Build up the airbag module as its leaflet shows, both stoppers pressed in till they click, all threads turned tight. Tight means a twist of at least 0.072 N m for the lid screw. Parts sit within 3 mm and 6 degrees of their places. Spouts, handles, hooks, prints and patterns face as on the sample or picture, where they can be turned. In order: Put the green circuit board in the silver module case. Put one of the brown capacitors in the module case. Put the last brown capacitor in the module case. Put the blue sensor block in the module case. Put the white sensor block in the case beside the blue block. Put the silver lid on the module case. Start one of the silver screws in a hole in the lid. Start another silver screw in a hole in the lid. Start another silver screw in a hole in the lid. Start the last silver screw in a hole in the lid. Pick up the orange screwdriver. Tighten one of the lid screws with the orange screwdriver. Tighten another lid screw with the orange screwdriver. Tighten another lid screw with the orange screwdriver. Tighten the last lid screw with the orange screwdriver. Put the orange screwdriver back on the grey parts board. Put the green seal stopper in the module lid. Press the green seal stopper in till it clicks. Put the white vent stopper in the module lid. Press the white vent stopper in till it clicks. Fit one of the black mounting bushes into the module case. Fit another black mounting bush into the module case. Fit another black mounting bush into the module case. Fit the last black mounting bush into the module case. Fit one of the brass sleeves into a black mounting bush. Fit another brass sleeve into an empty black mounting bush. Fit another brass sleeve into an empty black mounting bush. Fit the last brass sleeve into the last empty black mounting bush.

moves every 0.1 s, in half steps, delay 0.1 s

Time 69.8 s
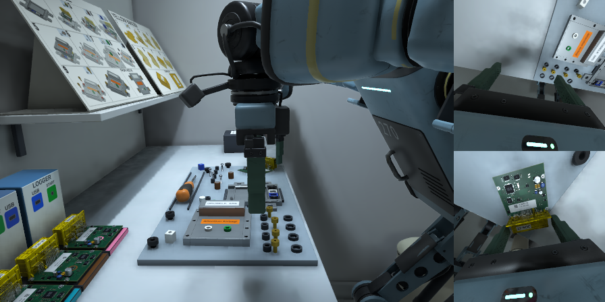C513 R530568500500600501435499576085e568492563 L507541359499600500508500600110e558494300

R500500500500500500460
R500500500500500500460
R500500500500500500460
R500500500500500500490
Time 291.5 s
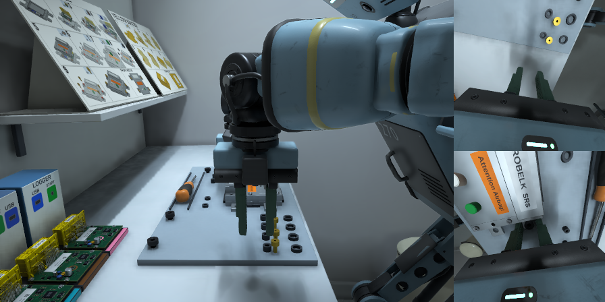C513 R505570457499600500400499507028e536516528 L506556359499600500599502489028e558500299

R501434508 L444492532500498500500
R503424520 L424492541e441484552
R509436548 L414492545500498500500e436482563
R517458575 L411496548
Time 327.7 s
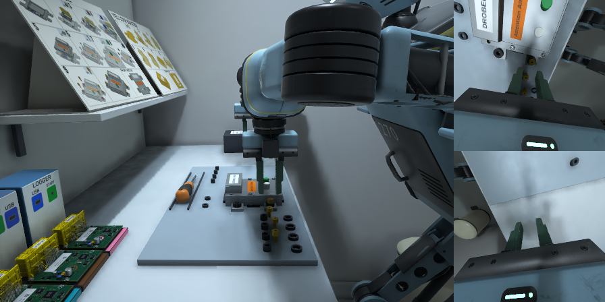C513 R519555517499600500400499507028e576510570 L519561414499600500600501494026e526497338

L493508471
R500502500 L497510486e504496488
Le502496499
hold
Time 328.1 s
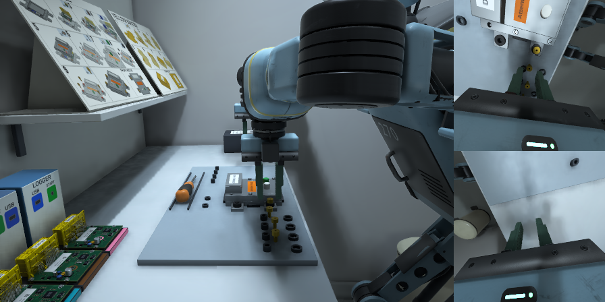C513 R519555517499600500400499507028e576510570 L519562408499600500600501494026e529497332

hold
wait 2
L500512500
L500524500
L500530500
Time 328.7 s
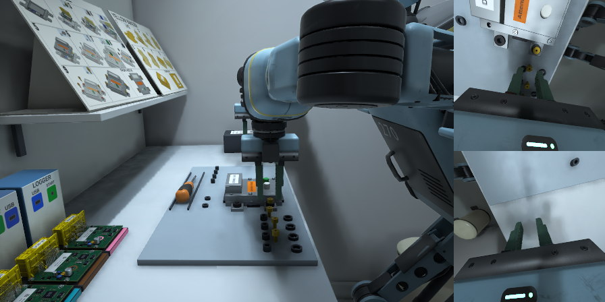C513 R519555517499600500400499507028e576510570 L519563408499600500600501494026e529497332

L500526500
L500520500
L500512500
hold
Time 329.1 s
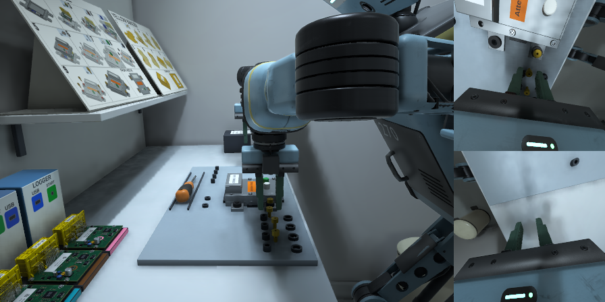C513 R519555517499600500400499507028e576510570 L519568408499600500600501494026e528501333

L500502500
L500500500500500500474
hold
hold
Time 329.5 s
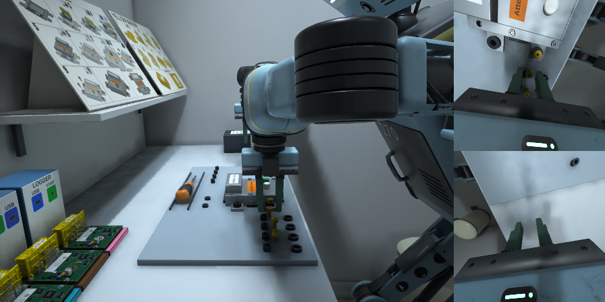C513 R519555517499600500400499507028e576510570 L519570408499600500600501494021e528501333

hold
hold
hold
L500480500
L498456501
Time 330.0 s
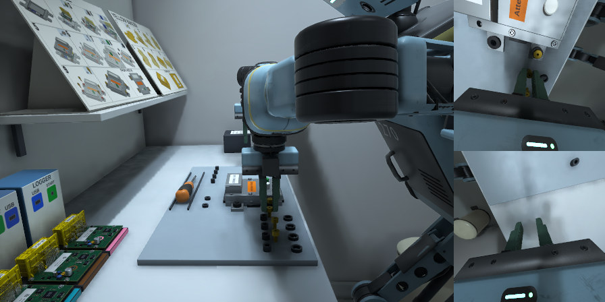C513 R519555517499600500400499507028e576510570 L519569408499600500600501494012e528501333

Re500498500 L491432505e504462500
L480422516e500458513
L455442534500500500500e490472531
L435476548e480492550
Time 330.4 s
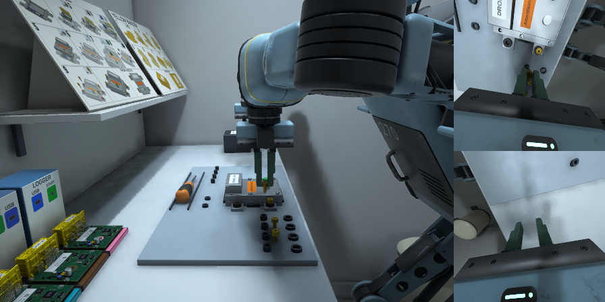C513 R519555517499600500400499507028e576509570 L515554411499600500600501494012e528494334

L435506548e479504553
L448524539
L472542521
L489548506
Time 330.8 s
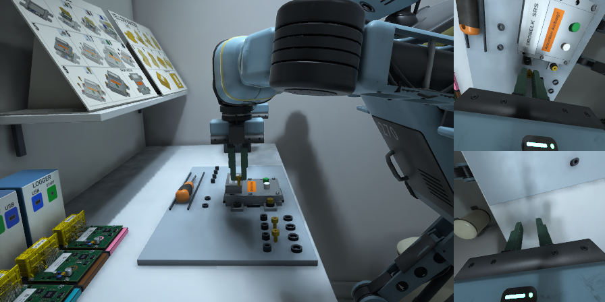C513 R519555517499600500400499507028e576509570 L503556420499600500600501494012e524494345

L497538499
L500522500
hold
L502504499
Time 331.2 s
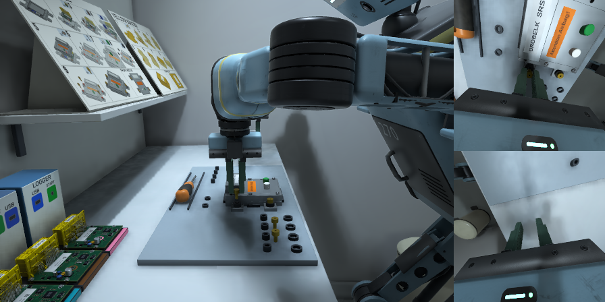C513 R519555517499600500400499507028e576509570 L502563420499600500600501494012e523498346

hold
L500500500
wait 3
L500502500
L500508500
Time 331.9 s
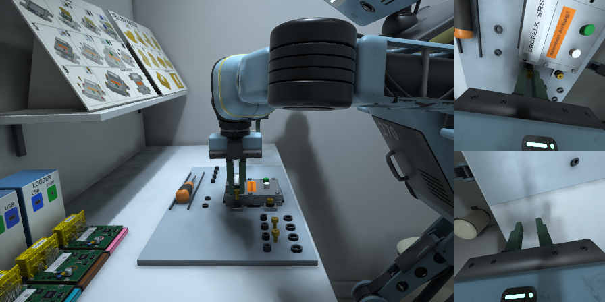C513 R519555517499600500400499507028e576509570 L502563420499600500600501494012e523499346

L500512500
L500510500
L500510500
L501512502
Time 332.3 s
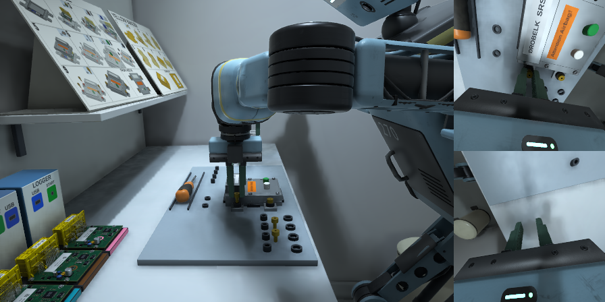C513 R519555517499600500400499507028e576509570 L502565420499600500600501494012e523500346

L500512500
L500516500
L502518499
L502520499
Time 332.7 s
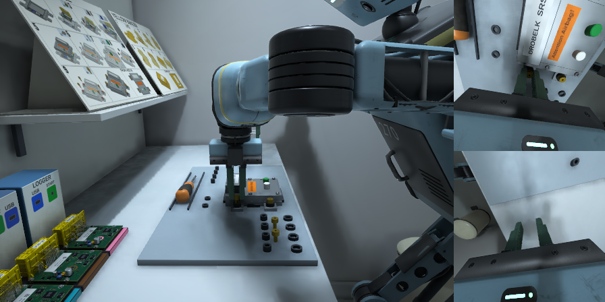C513 R519555517499600500400499507028e576509570 L502567420498600500600502494012e523501346

L502524499
L502524499e499504503
L502520499
hold
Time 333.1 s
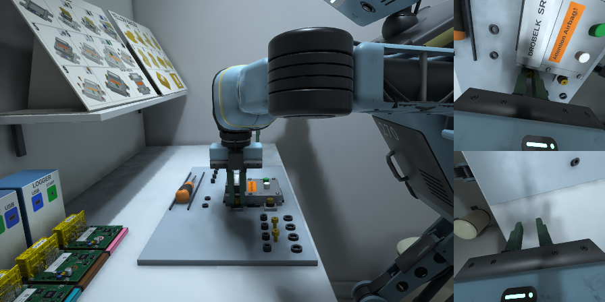C513 R519555517499600500400499507028e576509570 L502569420498600500600502494012e523501346

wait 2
L500508500
L500504500501500497510
L502502499502500499508
L502502499500500500500
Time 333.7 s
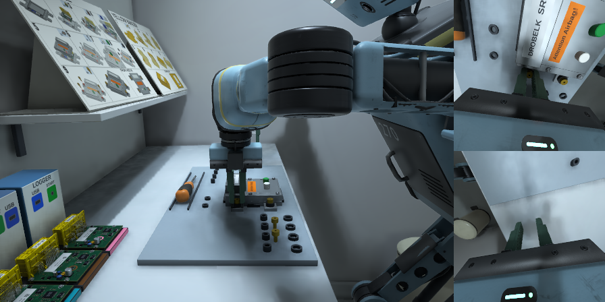C513 R519555517499600500400499507028e576510570 L502569420498600500600502494012e523501346

hold
L501498502
L500492500
L498484501
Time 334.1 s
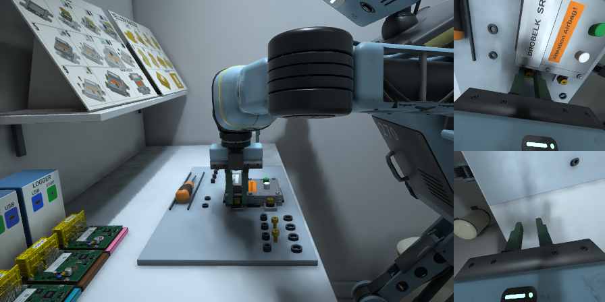C513 R519555517499600500400499507028e576510570 L502569420499600500600501494020e523501346

L500484500
L500488500
hold
hold
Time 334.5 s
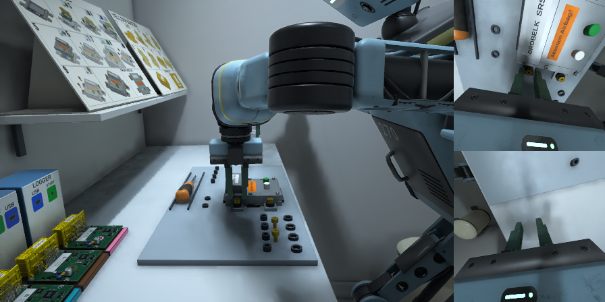C513 R519555517499600500400499507028e576509570 L502566420499600500600501494020e523500346

L499500498500500500486
hold
L500500500
hold
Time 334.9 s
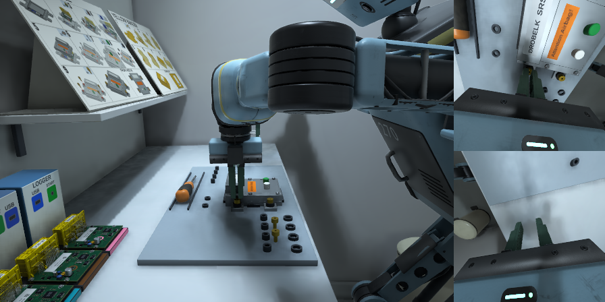C513 R519555517499600500400499507028e576510570 L502566420499600500600501494002e523500346

L500502500
L500508500
L500514500
L500516500
L500518500
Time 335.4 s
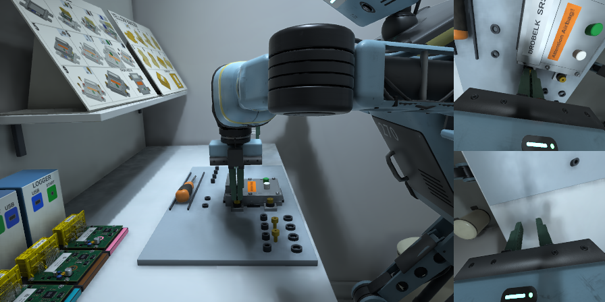C513 R519555517499600500400499507028e576510570 L502567420499600500600501494002e523500346

L500524500
L500528500
L500530500
hold
hold
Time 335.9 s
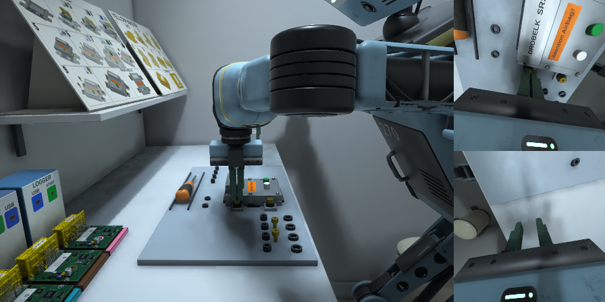C513 R519555517499600500400499507028e576509570 L502567420498600500600502494002e523501346

L500510500
L501488497499500498524
L508456488e508470482
L520432473
L536448448
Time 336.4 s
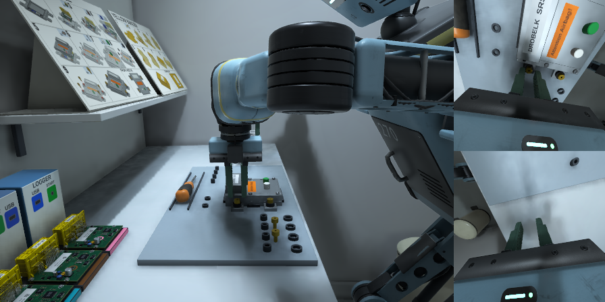C513 R519556517499600500400499507028e576510570 L502565420499600500600501494019e523498345

L548476429
L555496418
L553508420e543500420
L541520440500500500500
